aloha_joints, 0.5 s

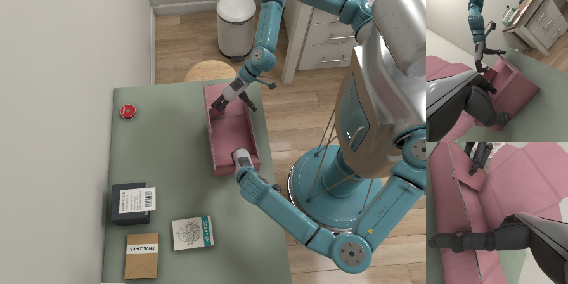R joints 103 44 -113 117 28 -48 63, 550 -134 52, 30 -8 -95, 79 59 19, 71, tips 95 -17 87, 23 66 97, 5 70 102. L joints 74 46 -72 97 101 -47 -54, 535 112 58, 22 -20 -96, -5 98 -21, 27, tips 15 -18 124, 15 -75 125, 6 -44 75. Torso joints 245. Base. Camera 603 563 1143, 0 -45 -89, -100 8 -4
[1.295, 0.808, -1.251, 1.685, 1.765, -0.827, -0.944, 0.28, 0.015, -0.018, 0.124, 0.015, -0.075, 0.125, 0.006, -0.044, 0.075, 1.793, 0.776, -1.979, 2.040, 0.484, -0.839, 1.102, 0.74, 0.095, -0.017, 0.087, 0.023, 0.066, 0.097, 0.005, 0.070, 0.102, 0.245, 0.000, 0.000, 0.000]

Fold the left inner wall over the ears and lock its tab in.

[1.193, 0.818, -1.185, 1.645, 1.938, -0.758, -1.131, 0.16, 0.015, -0.025, 0.124, 0.015, -0.070, 0.126, 0.006, -0.044, 0.075, 1.783, 0.767, -1.987, 2.023, 0.489, -0.838, 1.100, 0.72, 0.094, -0.017, 0.088, 0.023, 0.066, 0.096, 0.004, 0.068, 0.103, 0.246, 0.000, 0.000, 0.000]
